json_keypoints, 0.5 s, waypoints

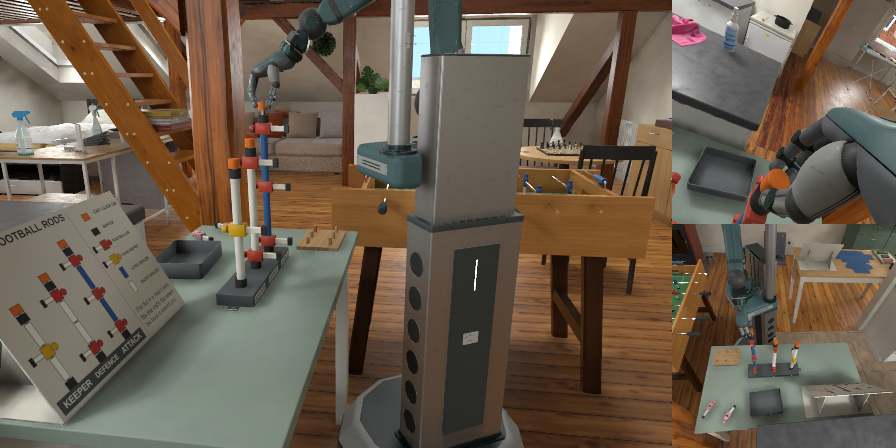R 206 432 439, -20 19 -96, 67 74 0, 16, tips 15 31 125, 22 62 126, 4 60 125. Base. Camera -1103 729 504, 90 -34 -28, -36 -93 0
{"arm": {"points": [230.7, 409.6, 554.6, 194.4, 419.3, 439.2, 218.4, 445.5, 439.4], "thumb": [14.9, 30.5, 124.6], "index": [22.0, 61.9, 125.5], "middle": [4.4, 60.2, 125.2]}, "base": [0.0, 0.0, 0.000]}

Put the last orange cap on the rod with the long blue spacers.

{"arm": {"points": [230.3, 408.9, 548.4, 199.2, 424.2, 433.0, 212.9, 439.1, 433.1], "thumb": [16.8, 41.2, 121.9], "index": [21.0, 53.9, 122.9], "middle": [4.5, 57.2, 124.0]}}
